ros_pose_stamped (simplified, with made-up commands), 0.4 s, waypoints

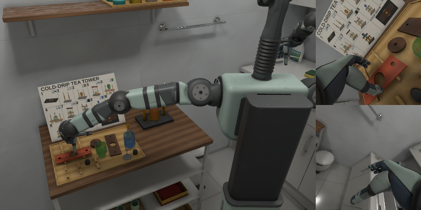R 418 -236 428, 0 0 -100, 100 0 0, 81, tips 13 -10 103, 18 89 104, 3 90 105, -11 90 102. L 170 777 69, -1 1 -100, -90 -44 0, 67, tips 13 1 104, 20 -79 105, 5 -79 105, -8 -34 55. Base. Camera -768 359 879, 85 1 -52, 1 -100 0
right_pose: {position: {x: 0.4176, y: -0.2361, z: 0.4283}, orientation: {x: -0.707, y: -0.707, z: 0.001, w: 0.000}}
right_gripper: {position: 0.0806}
right_thumb: {thumb_x: 0.0125, thumb_y: -0.0103, thumb_z: 0.1033}
right_index: {index_x: 0.0178, index_y: 0.0890, index_z: 0.1043}
right_middle: {middle_x: 0.0033, middle_y: 0.0896, middle_z: 0.1053}
right_ring: {ring_x: -0.0106, ring_y: 0.0899, ring_z: 0.1022}
left_pose: {position: {x: 0.1697, y: 0.7770, z: 0.0692}, orientation: {x: -0.850, y: 0.527, z: 0.005, w: 0.002}}
left_gripper: {position: 0.0671}
left_thumb: {thumb_x: 0.0126, thumb_y: 0.0007, thumb_z: 0.1044}
left_index: {index_x: 0.0199, index_y: -0.0789, index_z: 0.1053}
left_middle: {middle_x: 0.0054, middle_y: -0.0791, middle_z: 0.1050}
left_ring: {ring_x: -0.0082, ring_y: -0.0341, ring_z: 0.0551}
base: {forward: 0.0000, left: 0.0000, turn_left: 0.000}

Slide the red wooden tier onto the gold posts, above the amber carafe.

right_pose: {position: {x: 0.4183, y: -0.2365, z: 0.4279}, orientation: {x: -0.707, y: -0.707, z: 0.000, w: 0.000}}
left_pose: {position: {x: 0.1674, y: 0.7768, z: 0.0230}, orientation: {x: -0.853, y: 0.522, z: 0.003, w: 0.000}}
left_gripper: {position: 0.0677}
left_thumb: {thumb_x: 0.0127, thumb_y: 0.0009, thumb_z: 0.1044}
left_index: {index_x: 0.0199, index_y: -0.0787, index_z: 0.1053}
left_middle: {middle_x: 0.0054, middle_y: -0.0790, middle_z: 0.1050}
left_ring: {ring_x: -0.0083, ring_y: -0.0335, ring_z: 0.0543}
base: {forward: 0.0000, left: -0.0001, turn_left: 0.000}
